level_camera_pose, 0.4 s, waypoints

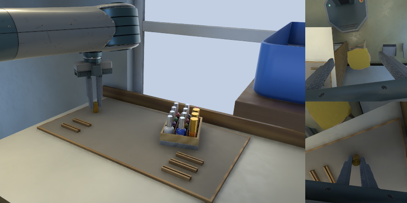R -208 376 921, 0 100 0, 87 0 50, 21. L -624 94 758, 0 100 0, -93 0 38, 128. Base. Camera 419, 1 36 93, 100 -3 0
R448594480500600500587500550021 L344523439500600500407500538128 B500500500

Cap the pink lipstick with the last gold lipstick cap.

R451591479500600500587500550000
